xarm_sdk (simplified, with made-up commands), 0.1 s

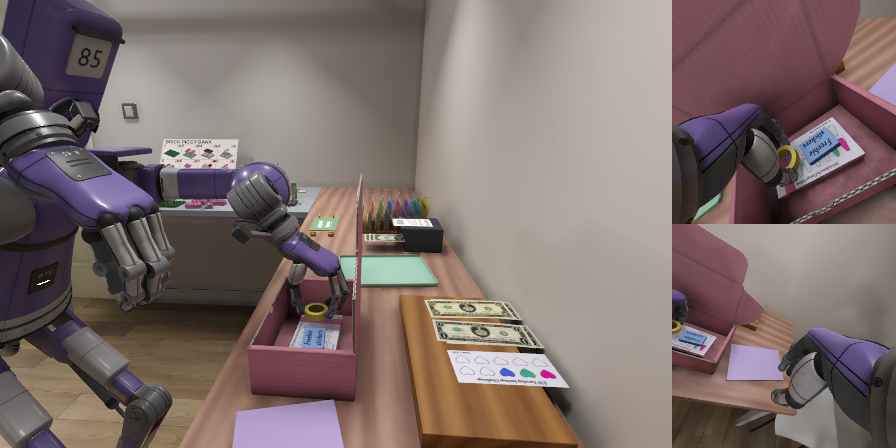R 573 -209 1010, 1 4 -100, 100 0 1, 30, tips 15 25 124, 21 69 125, 4 69 125, -12 70 122. L 646 75 843, 0 0 -100, -97 -26 0, 35, tips 14 -19 125, 21 -69 125, 4 -70 125, -13 -64 122. Base. Camera 876 -445 1170, -33 90 -29, 94 35 0
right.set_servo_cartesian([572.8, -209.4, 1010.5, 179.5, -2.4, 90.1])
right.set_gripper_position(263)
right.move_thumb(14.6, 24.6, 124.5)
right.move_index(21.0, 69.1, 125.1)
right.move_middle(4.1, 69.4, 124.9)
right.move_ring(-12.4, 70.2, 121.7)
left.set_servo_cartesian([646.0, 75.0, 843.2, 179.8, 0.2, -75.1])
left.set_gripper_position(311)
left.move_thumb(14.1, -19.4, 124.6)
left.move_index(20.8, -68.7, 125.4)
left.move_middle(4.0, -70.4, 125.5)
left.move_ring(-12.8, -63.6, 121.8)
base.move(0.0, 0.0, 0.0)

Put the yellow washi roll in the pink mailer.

right.set_servo_cartesian([603.6, -178.7, 1030.7, 178.3, -8.0, 90.8])
right.set_gripper_position(264)
right.move_thumb(14.7, 24.3, 124.5)
right.move_index(20.9, 69.1, 125.1)
right.move_middle(4.1, 69.5, 124.9)
right.move_ring(-12.5, 70.5, 121.8)
left.set_servo_cartesian([646.1, 74.3, 828.1, 179.9, 0.1, -75.1])
left.set_gripper_position(181)
left.move_thumb(14.2, -33.4, 122.3)
left.move_index(20.4, -61.7, 124.0)
left.move_middle(3.9, -65.0, 124.1)
left.move_ring(-12.8, -63.5, 121.8)
base.move(-0.1, 0.2, 0.0)
